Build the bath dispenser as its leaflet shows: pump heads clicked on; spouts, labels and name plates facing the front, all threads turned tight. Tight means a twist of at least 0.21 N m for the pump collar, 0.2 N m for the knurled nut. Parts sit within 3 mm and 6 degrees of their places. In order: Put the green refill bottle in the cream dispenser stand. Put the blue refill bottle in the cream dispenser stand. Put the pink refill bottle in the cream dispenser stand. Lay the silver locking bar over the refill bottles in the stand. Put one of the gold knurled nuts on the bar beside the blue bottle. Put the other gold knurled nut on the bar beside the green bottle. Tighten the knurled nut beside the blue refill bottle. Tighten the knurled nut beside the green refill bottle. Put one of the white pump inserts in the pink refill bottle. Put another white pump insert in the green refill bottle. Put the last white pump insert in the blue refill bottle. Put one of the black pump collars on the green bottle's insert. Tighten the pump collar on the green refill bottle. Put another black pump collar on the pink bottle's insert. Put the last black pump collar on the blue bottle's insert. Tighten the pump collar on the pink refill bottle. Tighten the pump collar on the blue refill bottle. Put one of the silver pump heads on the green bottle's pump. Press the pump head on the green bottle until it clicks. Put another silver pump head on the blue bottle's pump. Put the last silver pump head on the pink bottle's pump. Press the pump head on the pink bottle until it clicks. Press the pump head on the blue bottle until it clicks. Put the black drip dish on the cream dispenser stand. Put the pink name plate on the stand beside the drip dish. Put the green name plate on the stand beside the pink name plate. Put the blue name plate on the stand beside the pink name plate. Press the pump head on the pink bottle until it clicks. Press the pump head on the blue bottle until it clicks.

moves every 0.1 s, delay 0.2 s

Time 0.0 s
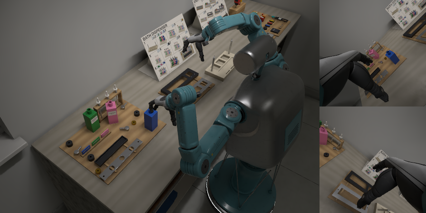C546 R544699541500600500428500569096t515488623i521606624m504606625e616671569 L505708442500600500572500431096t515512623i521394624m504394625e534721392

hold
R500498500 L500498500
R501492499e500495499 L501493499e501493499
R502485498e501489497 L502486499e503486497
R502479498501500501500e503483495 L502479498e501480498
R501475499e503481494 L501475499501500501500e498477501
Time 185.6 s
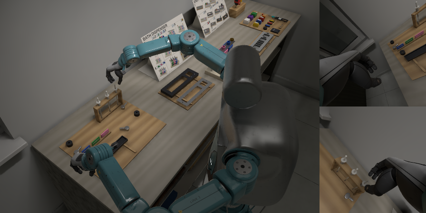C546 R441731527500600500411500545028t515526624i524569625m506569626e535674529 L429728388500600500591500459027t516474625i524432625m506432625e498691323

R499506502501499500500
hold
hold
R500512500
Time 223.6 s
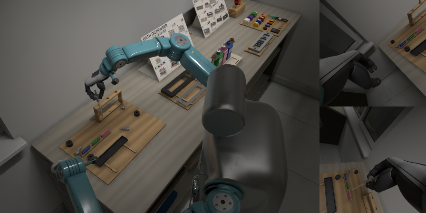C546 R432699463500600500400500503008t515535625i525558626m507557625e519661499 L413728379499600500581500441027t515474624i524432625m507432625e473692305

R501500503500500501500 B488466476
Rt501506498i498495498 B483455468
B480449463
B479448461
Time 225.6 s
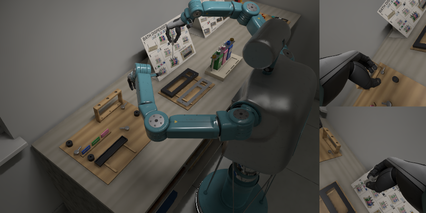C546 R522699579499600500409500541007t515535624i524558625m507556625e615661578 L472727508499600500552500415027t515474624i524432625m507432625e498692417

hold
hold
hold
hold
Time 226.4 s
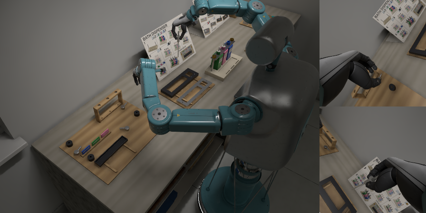C546 R527699584500600500410500543007t515535624i524558626m507556625e621661581 L476728514499600500550500414027t515474624i524432625m507432625e500692423

L498511499500498500500t500506500i500494500m500494500
L495524498500497500500t500507500i500493500m500493500
L492537497500495500500
L490544497500494500500
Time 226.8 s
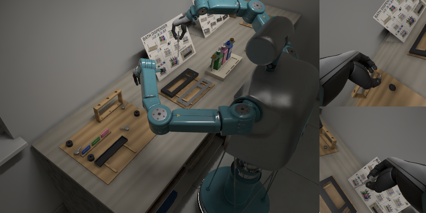C546 R527699584500600500410500543007t515535624i524558626m507556625e621661582 L475729514499600500551500414029t515475624i524431625m507431625e501692423

L490548496500494500500
L490549496500494500500
L491549497500493500500e504518503
L493547497500493500500
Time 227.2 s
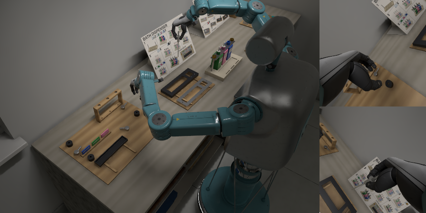C546 R527699584500600500410500543007t515535624i524558625m507556625e621661582 L472747513500600500558500418040t515481624i524425625m507425625e502700422

L496539498500495500500
L498530499
L499516500500499501500
L500506500
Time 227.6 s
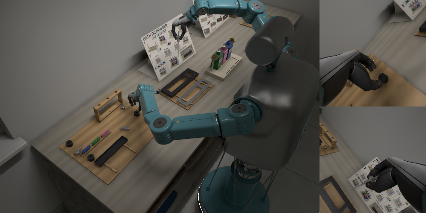C546 R527699584500600500410500543007t515535624i524558626m507556625e621661582 L469766512500600500565500424040t515481624i524425625m507425625e504708424

hold
hold
L500506500
L500512500
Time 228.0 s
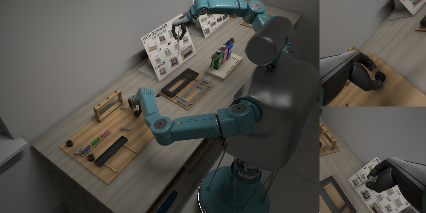C546 R527699584500600500410500543007t515535624i524558625m507556625e621661582 L468771512500600500566500424040t515481624i524425625m507425625e504710424

L500516500
L500515500
L500509500
hold
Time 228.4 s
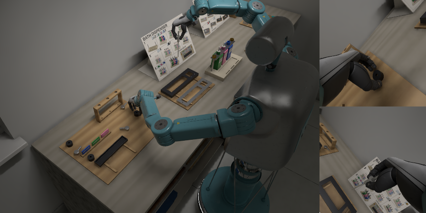C546 R527699584500600500410500543007t515535624i524558625m507556625e621661582 L468775512500600500566500424040t515481624i524425625m507425625e505712425

L500500500
hold
Lt500497500i500502500m500502500
Lt500492500i500507500m500508500
Lt500489500i500511500m500511500
Lt500496500i499501500m500502500
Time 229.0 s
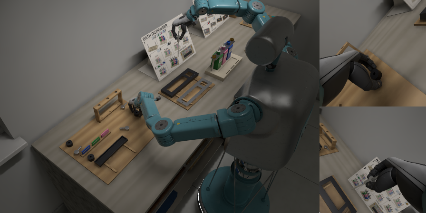C546 R527699584500600500410500543007t515535624i524558625m507556625e621661582 L468777512500600500566500424038t515479624i524426625m507426625e506714425

Lt500503500i500499500m499500500
Lt501493498i499502499m500503498
Lt501485496i499508498m500509497
Lt502478494i499511498m500511497
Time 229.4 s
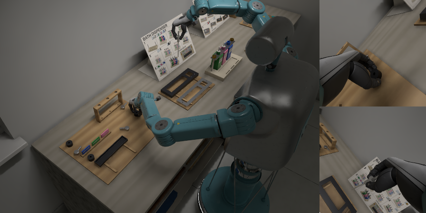C546 R527699584500600500410500543007t515535624i524558625m507556625e621661582 L468777512500600500566500424030t515476624i524430625m506431625e506713425

L500498500t501481495i499510498m499510497
L500489500500499499500i499510498m499510497
L501477499500497499500t501481494
L504465496500494500500t502481494
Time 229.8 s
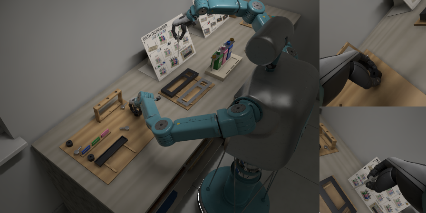C546 R527699584500600500410500543007t515535624i524558625m507556625e621661582 L468776512500600500566500425025t515472624i524433625m506433625e506713425

L508457492500491500500e494481487
L511454489500488500500e494479487
L511454488500488500500
L512454488500488500500
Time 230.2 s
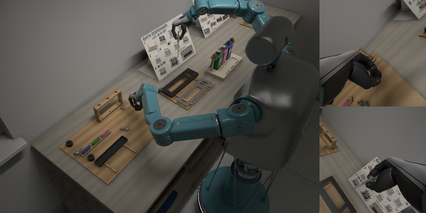C546 R527699584500600500410500543007t515535624i524558625m507556625e621661582 L471761510500600500573500432024t515472624i524433625m506433625e503708422

L513454488500488499500
L513455487500488499500
L512457487499489500500
L511464489499491500500e497481499
